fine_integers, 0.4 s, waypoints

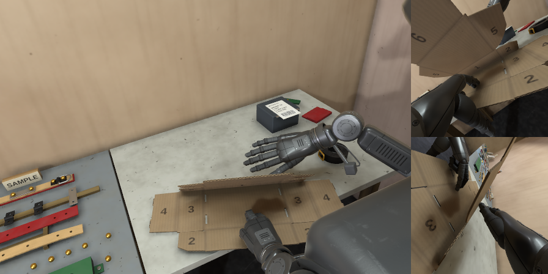R 500 -154 68, 52 8 -85, 14 97 17, 29, tips 57 103 74, 26 141 100, 4 153 102, -17 145 97, -40 122 85. L 357 -5 -8, 42 -12 -90, -90 8 -43, 96, tips 15 12 123, 23 -106 124, 6 -104 126, -10 -40 67, -21 -39 59. Base. Camera -41 252 658, 77 -27 -58, -40 -91 -10
49967,-15425,6757,2503,25871,1762,2861,5738,10333,7394,2620,14083,10037,417,15306,10206,-1738,14474,9696,-4023,12236,8484,35715,-469,-831,-19058,21218,-5520,9600,1512,1223,12301,2339,-10551,12395,634,-10410,12582,-984,-3999,6667,-2088,-3943,5936,0,0,0

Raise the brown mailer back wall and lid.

49992,-15431,6728,2462,25860,1754,2933,5789,10308,7407,2720,14337,9677,417,15382,10142,-1731,14477,9692,-4032,12236,8481,35529,-293,-2267,-19441,21564,-4963,8777,1508,1198,12309,2420,-10581,12419,535,-9287,12807,-995,-3995,6668,-2063,-3941,5935,4,-2,-2
